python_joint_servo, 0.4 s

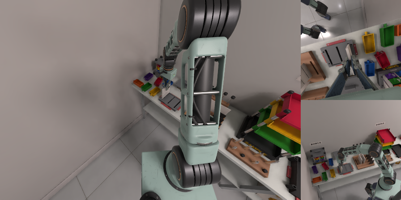R joints -3 30 -5 100 -2 46 47, 549 -23 105, 7 -6 -100, 73 68 1, 6. Torso joints 338. Base. Camera -4 131 647, 63 -3 -78, -6 -100 0
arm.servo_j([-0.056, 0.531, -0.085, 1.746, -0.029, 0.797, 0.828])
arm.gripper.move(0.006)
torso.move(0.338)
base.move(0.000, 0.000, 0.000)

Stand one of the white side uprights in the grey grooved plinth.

arm.servo_j([-0.054, 0.520, -0.086, 1.770, -0.029, 0.782, 0.825])
arm.gripper.move(0.000)
